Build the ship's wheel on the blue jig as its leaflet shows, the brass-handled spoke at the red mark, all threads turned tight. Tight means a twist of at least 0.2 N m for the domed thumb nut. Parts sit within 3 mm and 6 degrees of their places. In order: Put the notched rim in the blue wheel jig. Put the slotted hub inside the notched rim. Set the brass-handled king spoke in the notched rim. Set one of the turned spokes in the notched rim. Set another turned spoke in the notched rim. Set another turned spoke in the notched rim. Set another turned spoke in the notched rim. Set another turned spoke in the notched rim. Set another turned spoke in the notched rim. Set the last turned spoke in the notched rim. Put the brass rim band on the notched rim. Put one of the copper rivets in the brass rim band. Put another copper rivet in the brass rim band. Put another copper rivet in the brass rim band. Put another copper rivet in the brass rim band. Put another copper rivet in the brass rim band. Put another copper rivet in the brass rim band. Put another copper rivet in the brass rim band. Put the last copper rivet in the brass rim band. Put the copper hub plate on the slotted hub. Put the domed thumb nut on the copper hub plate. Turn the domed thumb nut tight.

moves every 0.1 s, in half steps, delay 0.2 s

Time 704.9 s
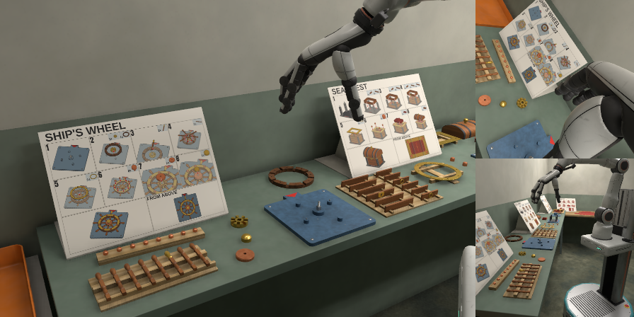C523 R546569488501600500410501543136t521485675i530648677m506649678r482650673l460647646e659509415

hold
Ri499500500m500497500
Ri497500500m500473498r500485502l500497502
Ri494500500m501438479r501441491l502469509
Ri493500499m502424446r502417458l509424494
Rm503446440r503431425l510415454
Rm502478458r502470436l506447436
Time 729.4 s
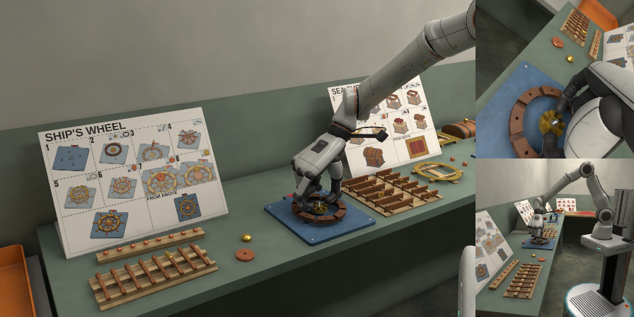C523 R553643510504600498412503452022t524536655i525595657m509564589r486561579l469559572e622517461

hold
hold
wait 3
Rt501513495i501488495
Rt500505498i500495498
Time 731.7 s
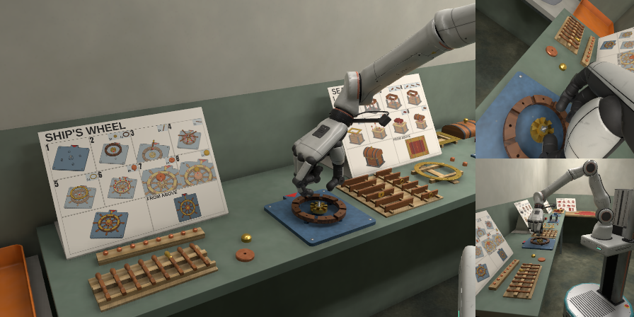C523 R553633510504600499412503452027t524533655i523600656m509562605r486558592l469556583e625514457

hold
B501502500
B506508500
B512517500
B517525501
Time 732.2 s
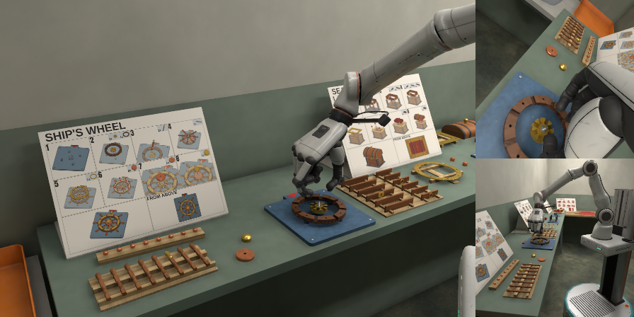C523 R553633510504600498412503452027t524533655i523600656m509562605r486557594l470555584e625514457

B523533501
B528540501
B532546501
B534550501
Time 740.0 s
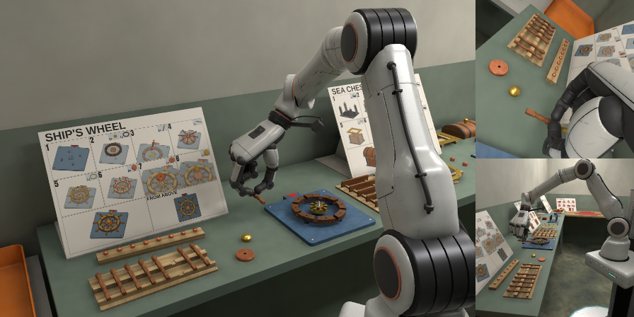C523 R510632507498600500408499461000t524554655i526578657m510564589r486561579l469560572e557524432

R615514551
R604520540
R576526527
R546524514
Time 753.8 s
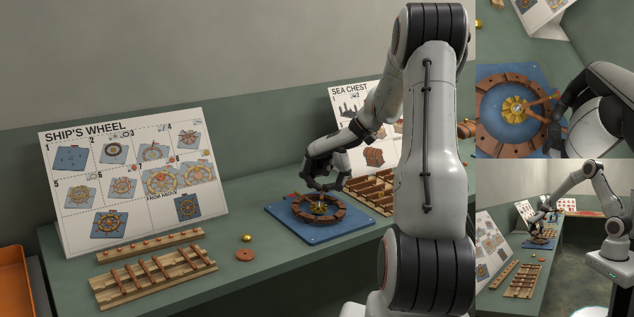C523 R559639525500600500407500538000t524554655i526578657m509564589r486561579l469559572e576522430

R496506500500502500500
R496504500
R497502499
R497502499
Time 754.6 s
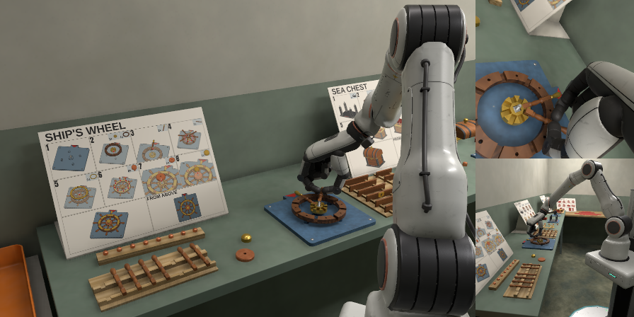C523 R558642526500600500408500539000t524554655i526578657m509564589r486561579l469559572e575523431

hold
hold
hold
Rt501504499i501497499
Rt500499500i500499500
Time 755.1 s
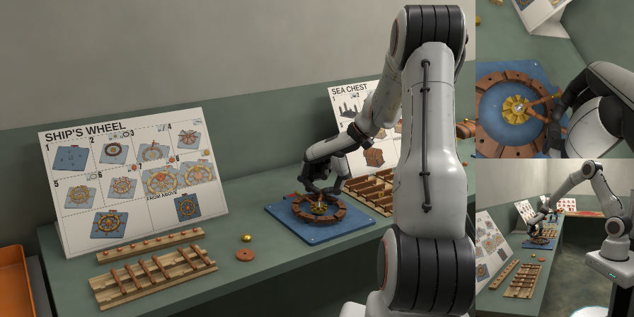C523 R558642526500600500408500539000t524554655i526578657m509564589r486561579l469559572e575523431

Ri500501500
Rt500498500i500502500
Rt500497500i499504500m500500501r500500501l500500501
Rt500497500i499505500m500499507r500499502l500499502
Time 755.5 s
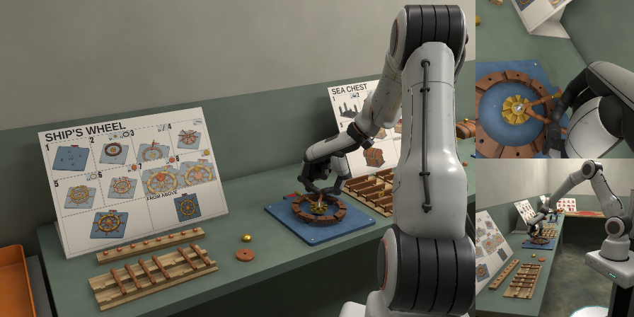C523 R558642526500600500408500539000t524553655i526578657m509564589r486561579l469559572e575523431

Rm500499508r500497509l501497508
Rm500499504l501497507
Rm500500503
Rm500500503
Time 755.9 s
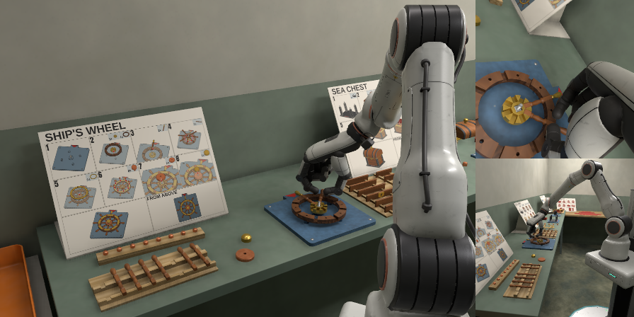C523 R558642526500600500408500539001t524551655i525583657m509563596r486559585l469557577e575523431

hold
Rm500499502
hold
hold
R496482495
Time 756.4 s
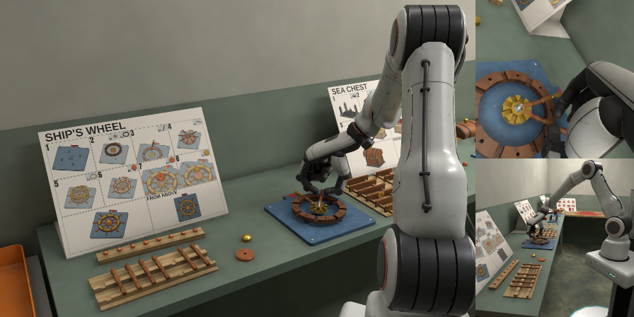C523 R558642526500600500408500539002t524550655i525583657m509562599r486558588l469556580e575523431

R486466489500498500500
R457462469500492500500m499500503r500499502l501500502
R428472449500486500500r500500503
R407478435500482500500m500500503r500500503l500500502
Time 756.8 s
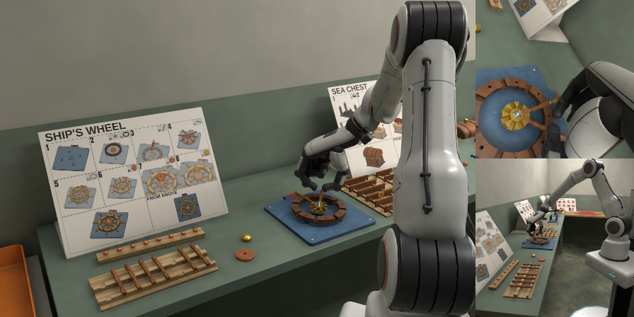C523 R556638525500600500408500539001t524550655i525583657m509562599r486558588l469556580e575521429

R395484425500480500500i500500499m500500503r500500503l500500502
R392488422500478500500m500500503l500500502
R391490420498478501500
R389492421498480501500l501499501
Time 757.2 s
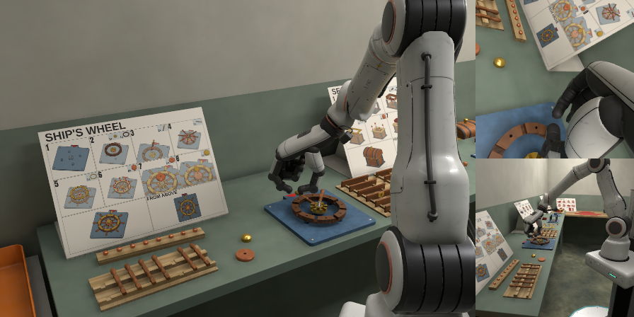C523 R535633509500600501403500525001t524550655i526584657m509561604r486558592l469556583e568515419

R390496423499480503500
R392498422499478503500r500500501
R389498421499478503500
R390498423499480503500
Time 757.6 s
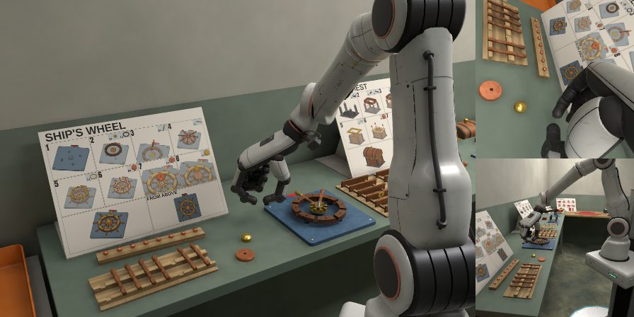C523 R511632492501600501400501509001t524550655i526584656m509561605r486557593l470555584e562512409

R388500419497478503500
R392502422499478503500
R390504423499480503500
R390506423497480503500
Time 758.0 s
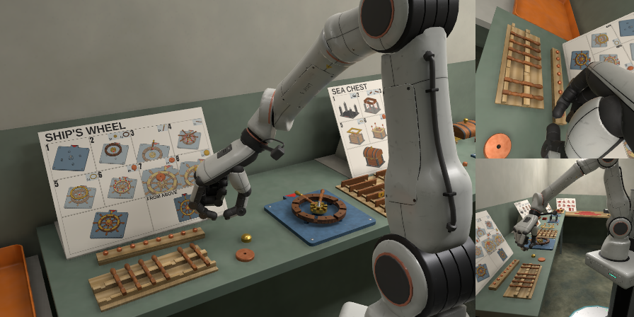C523 R487632475501600501400501492001t524550655i526584656m509561605r486557594l470555584e556510404

R390506423497480503500
R390508423499478503500
R393512424500480504500
R395518425500480504500
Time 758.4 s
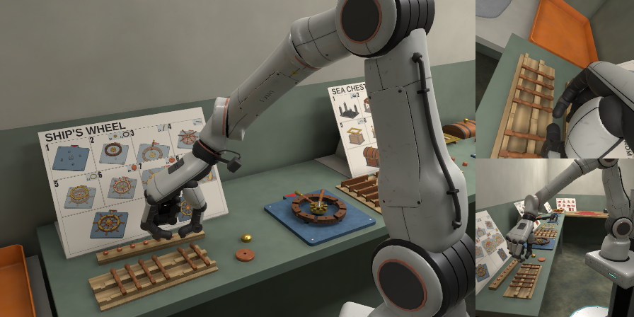C523 R463634457502600500403502477001t524550655i526584656m509561605r486557594l470555584e549511403

R402522430499482503500
R426526448497486503500
R455528468498492505500
R481518487i500499500
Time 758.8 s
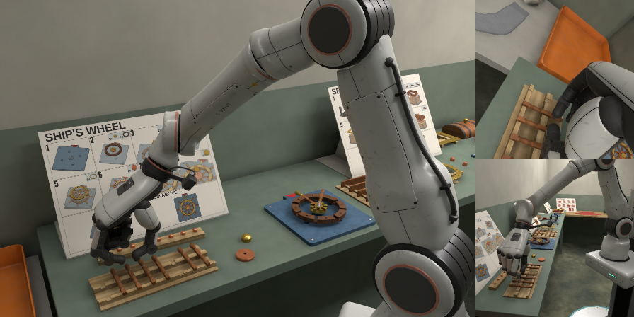C523 R441638442502600501407502463001t524550655i526584656m509561605r486557594l470555584e538515405

R497504497
R501498502499500503500
hold
hold
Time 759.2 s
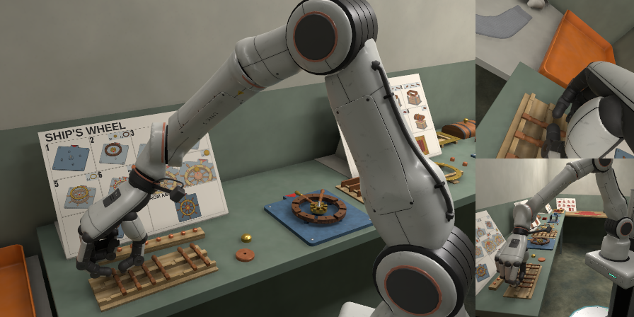C523 R437642439500600500408500460001t524550655i526584657m509561605r486557594l470555584e533517406

R503504501
R503508501
R503510501
R503510501
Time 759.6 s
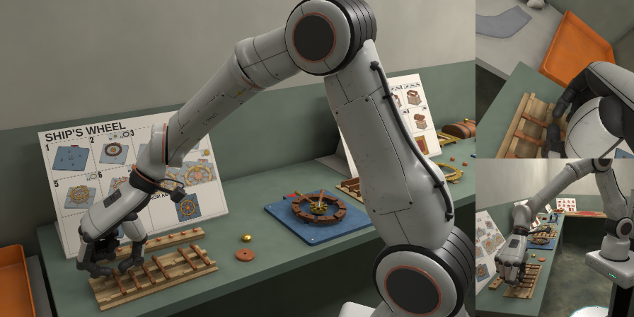C523 R437642439500600500408500460001t524550655i526584657m509561605r486557594l470555584e533518406

R503508501
R503506501
R502506499
R502506499
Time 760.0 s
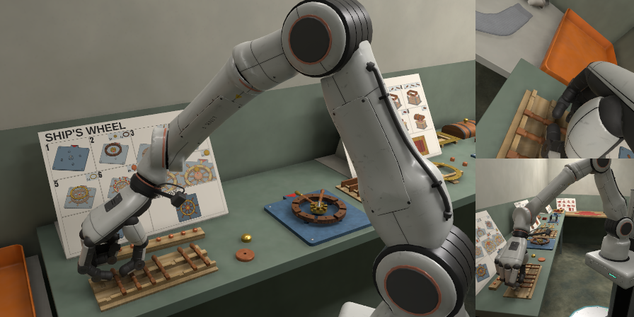C523 R437645439500600500408500460001t524550655i526584657m509561605r486557594l470555584e532518407

hold
hold
R502498499
hold
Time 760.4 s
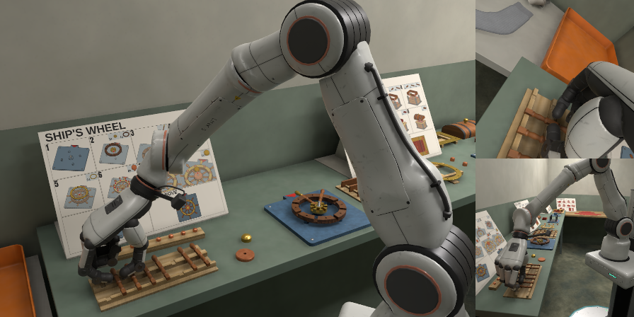C523 R437646439500600500408500460001t524550655i526584657m509561605r486557594l470555584e531519407

hold
hold
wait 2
Rt500505500i500495500
hold
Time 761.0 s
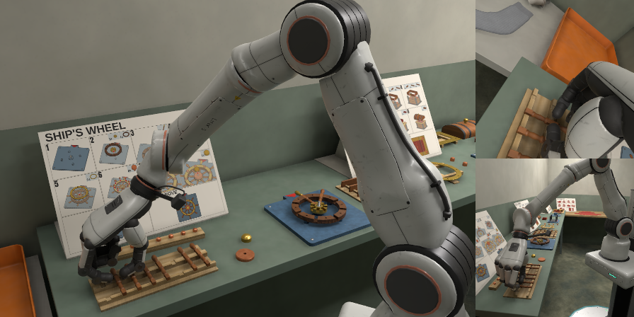C523 R437646439500600500408500460001t524550655i526584657m509561605r486557594l470555584e531519407

Ri501495500
Rt500503500i501495500
Rt500503500i501495500
Rt500500499i500499499
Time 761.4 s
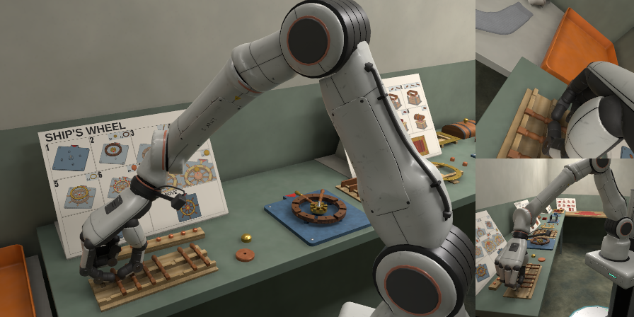C523 R437646439500600500408500460000t524555655i526580657m509561605r486557594l470555584e531519407

Rt500502498i500497498m500501499r500500498l500501499
Rt501504496i501495496m500500496r500500496l501500496
Rt501506497m500500495r500500496l501501496
Ri501494497m500500495r500500496l501501496
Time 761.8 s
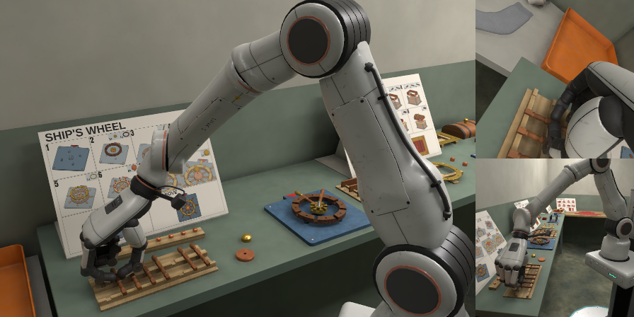C523 R437646439500600500408500460000t524555655i526578657m509561605r486557594l470555584e531519407

Rm500500495r500500496l501501496
Rm500500496r500500496
Rm500500496r500501496l500501497
Rm500500496r499501496l500501497
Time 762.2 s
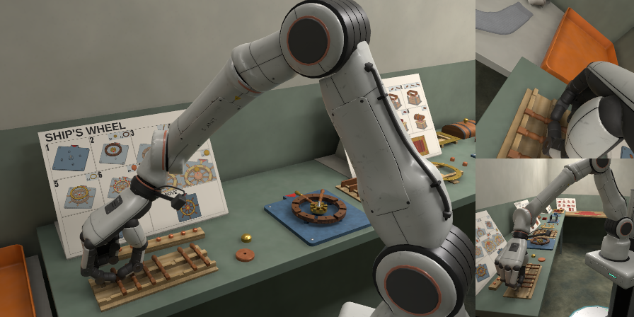C523 R437646439500600500408500460000t524554654i526578657m509562598r486557588l470556579e531519407

Rm500500496r499501496l500501497
R504498500m500501496r499501496l500501497
hold
R504498500m500502498r500502498l500501498
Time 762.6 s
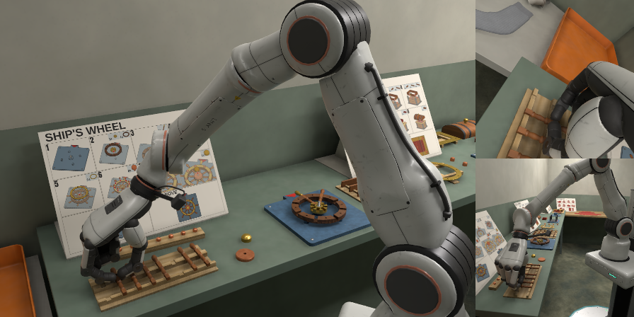C523 R437646439500600500408500460000t524554654i526578657m509562593r486558583l470558575e531519407

hold
hold
R502484499m500500499r499502499
R505468502500502500500
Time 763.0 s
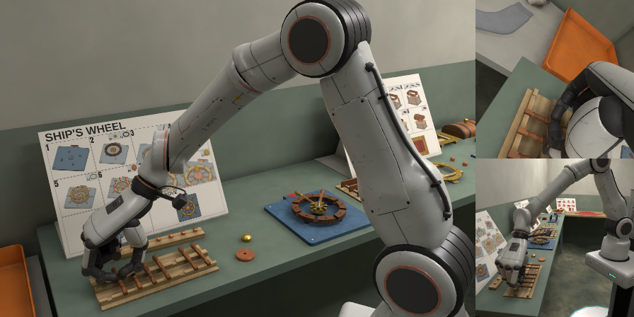C523 R437646439500600500408500460000t524554654i526578657m509564590r486560580l469559572e531519407

R523448512500508500500
R547434525500514500500
R574434541500524500500
R598442556499532498500
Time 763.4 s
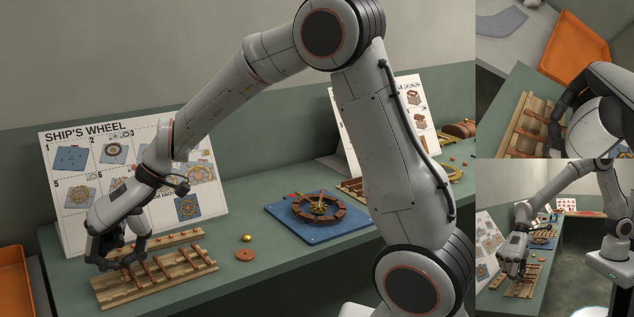C523 R439640440500600500407500463000t524554654i526578657m509564589r485561579l469559572e535516405

R610456562499536498500
R616466566499540498500
R617476563499540498500
R616480566500538496500
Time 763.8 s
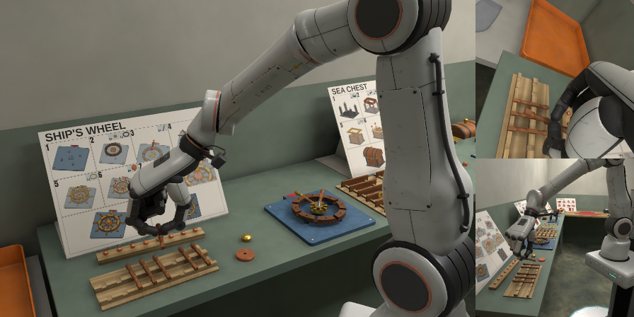C523 R461626454499600500401499489000t524554654i526578657m509564589r485561579l469559572e551509397

R618484567500540496500
R619488569500540496500
R619494569500540496500
R618498567500540496500
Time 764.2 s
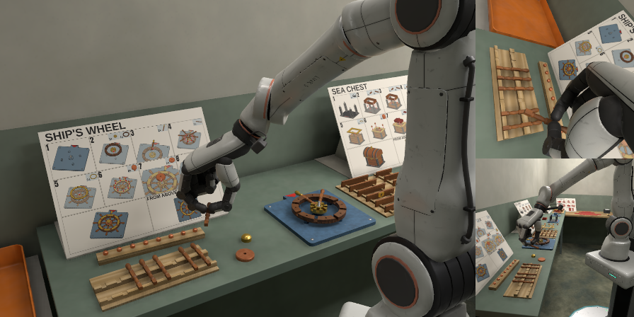C523 R487622468498600499402498519000t524554654i526578657m509564589r485561579l469559572e562507389

R618500567500540496500
R619502569502540495500
R617506568502540495500
R617510568501540497500
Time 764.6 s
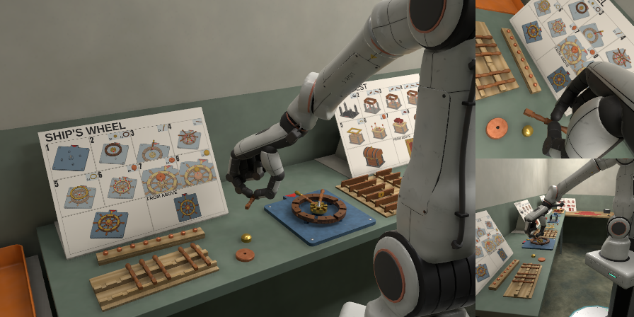C523 R512621484498600499412499548000t524554654i526578657m509564589r485561579l469559572e566507385

R617514568501540497500
R618518567500540496500
R616522566502540495500
R616530566503540497500
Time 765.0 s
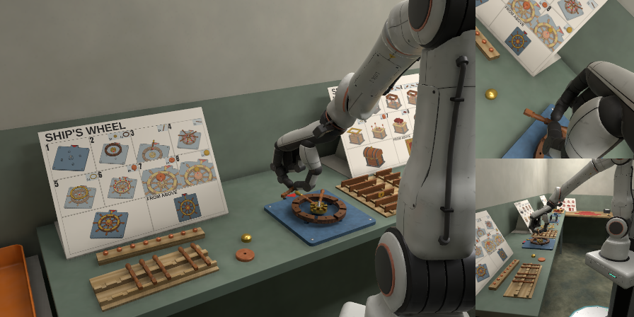C523 R538623499498600499431499572000t524554654i526578657m509564589r485561579l469559572e566507389

R607542561501538497500
R596552555500532496500
R566554538502522495500
R536548521503514497500
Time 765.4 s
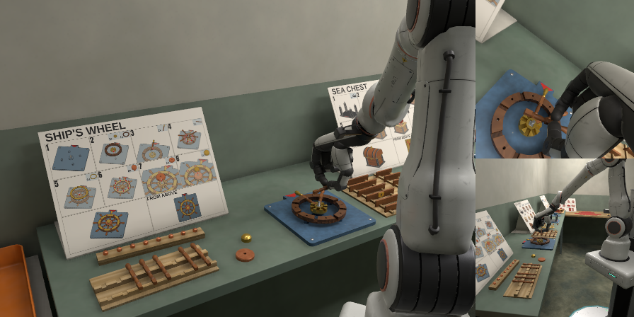C523 R562631513498600499454500589000t524554654i526578657m509564589r485561579l469559572e569509400

R514528507
R502510499503502497500
hold
hold
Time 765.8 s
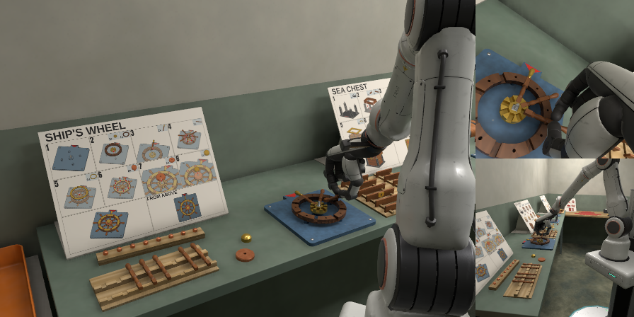C523 R569639517499600499462500592000t524554654i526578657m509564589r485561579l469559572e572511408

R500498500
hold
R500502500500502500500
R498506501500506500500
R496506502500506500500
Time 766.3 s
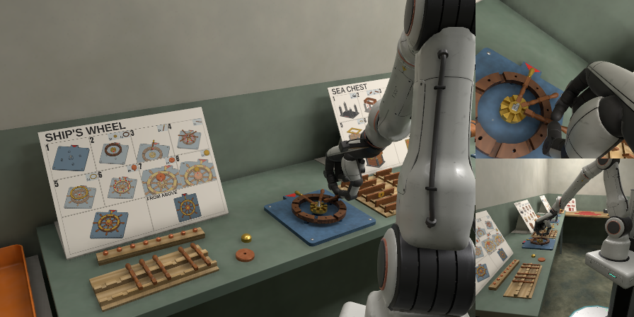C523 R569639517500600500462500592000t524554654i526578657m509564589r485561579l469559572e572511408

R498504501
R498504501
R498504501
R498504501
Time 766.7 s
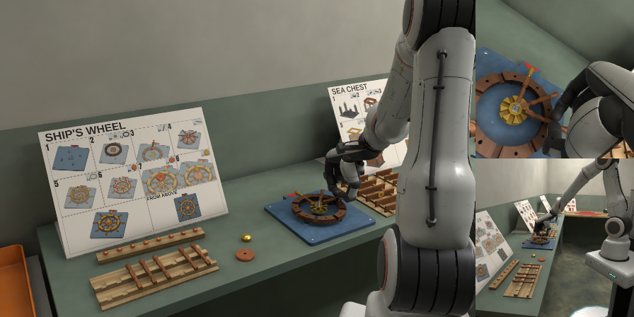C523 R569641518500600500465500594000t524554654i526578657m509564589r485561579l469559572e572511409

R498504501
R498502501
R497502499
hold
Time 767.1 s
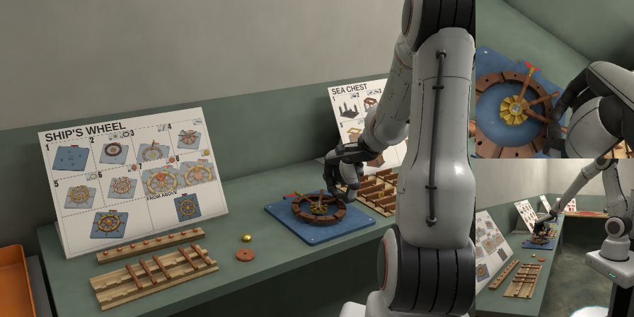C523 R568642518500600500465500594000t524554654i526578657m509564589r485561579l469559572e572512410

hold
R499500498
hold
hold
